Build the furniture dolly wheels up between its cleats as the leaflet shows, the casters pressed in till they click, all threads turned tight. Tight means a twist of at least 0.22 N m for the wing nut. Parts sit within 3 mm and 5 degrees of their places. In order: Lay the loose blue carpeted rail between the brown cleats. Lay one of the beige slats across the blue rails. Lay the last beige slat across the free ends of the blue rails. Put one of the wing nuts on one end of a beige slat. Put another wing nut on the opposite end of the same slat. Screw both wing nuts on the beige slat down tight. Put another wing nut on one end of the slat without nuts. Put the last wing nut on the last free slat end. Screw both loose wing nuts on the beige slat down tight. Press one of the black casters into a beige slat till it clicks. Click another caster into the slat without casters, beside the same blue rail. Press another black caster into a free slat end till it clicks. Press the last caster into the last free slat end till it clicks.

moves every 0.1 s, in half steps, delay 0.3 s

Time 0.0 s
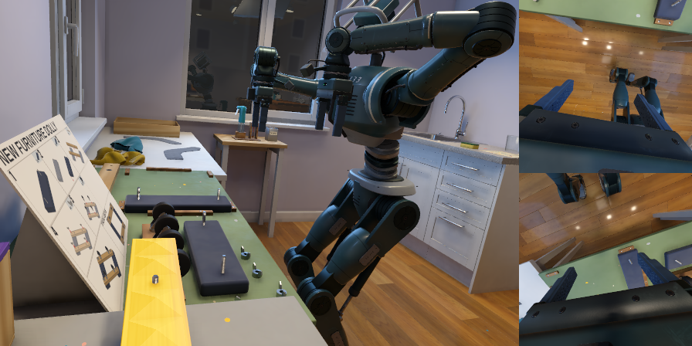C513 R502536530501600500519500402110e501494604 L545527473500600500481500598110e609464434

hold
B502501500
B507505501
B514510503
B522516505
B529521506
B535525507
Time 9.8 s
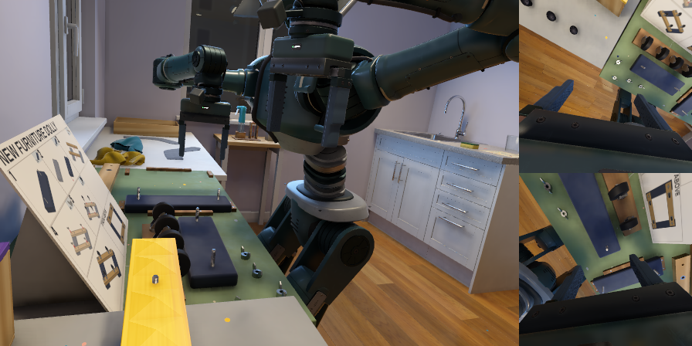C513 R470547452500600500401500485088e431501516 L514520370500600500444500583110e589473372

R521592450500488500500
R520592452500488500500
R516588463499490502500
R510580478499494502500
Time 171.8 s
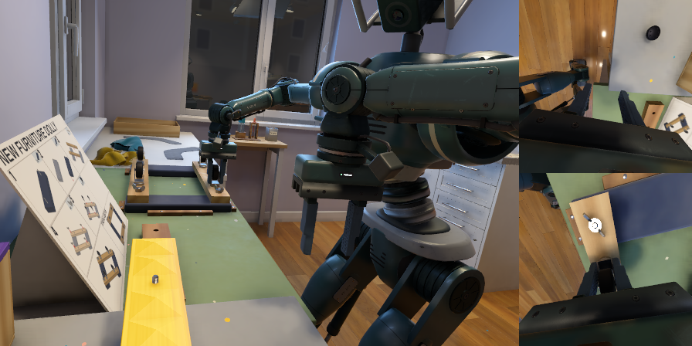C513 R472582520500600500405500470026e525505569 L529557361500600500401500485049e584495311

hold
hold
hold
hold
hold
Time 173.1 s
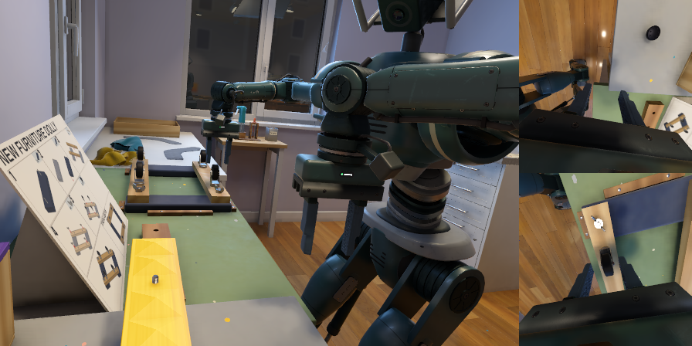C513 R472563519499600500405499470046e528503570 L529557361500600500401500485049e584495311

R524438440
R521456450e462490481 Le502500501
R514488467
R508514482
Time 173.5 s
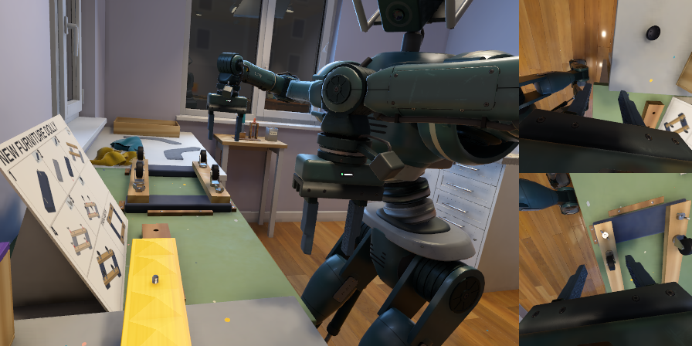C513 R477544509500600500405500470074e523502569 L529557361500600500401500485049e584495311

R504518493
hold
hold
R500500500
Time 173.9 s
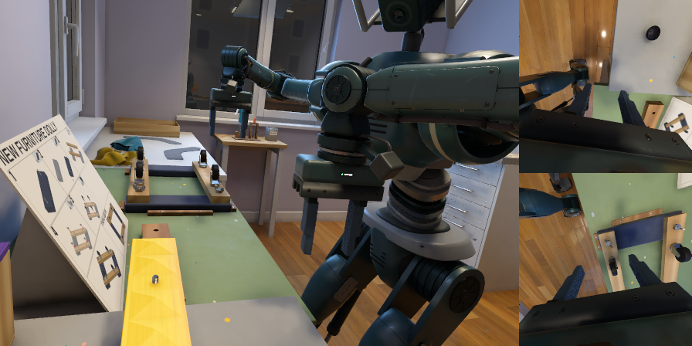C513 R480542503500600500405500470080e518501566 L529557361500600500401500485049e584495311

hold
hold
hold
hold
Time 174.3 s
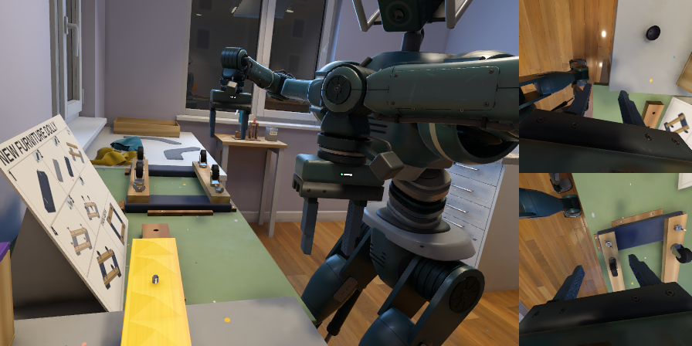C513 R480542503500600500405500470080e518501566 L529557361500600500401500485049e584495311

hold
hold
hold
hold
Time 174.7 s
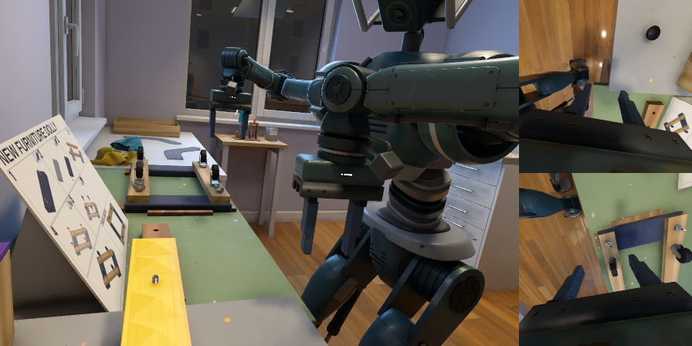C513 R480542503500600500405500470080e518501566 L529557361500600500401500485049e584495311

done
